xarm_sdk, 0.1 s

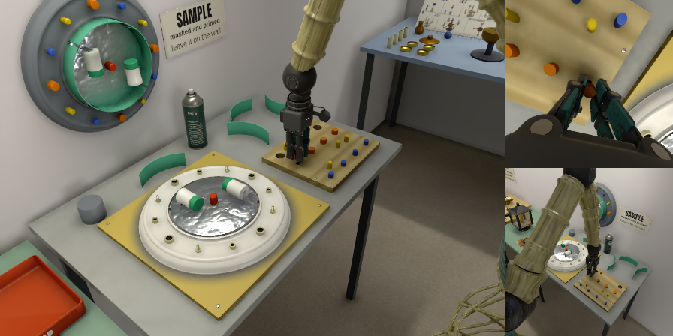R 556 -471 40, -1 1 -100, 44 90 0, 18. Base. Camera 577 494 691, 9 -80 -59, -100 -9 -3
arm.set_servo_cartesian([555.7, -471.5, 40.2, 179.9, -1.0, 154.2])
arm.set_gripper_position(136)
base.move(0.0, 0.0, 0.0)

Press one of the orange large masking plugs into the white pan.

arm.set_servo_cartesian([570.1, -454.2, 83.5, 180.1, -0.9, 154.2])
arm.set_gripper_position(0)
base.move(0.1, 0.0, 0.0)
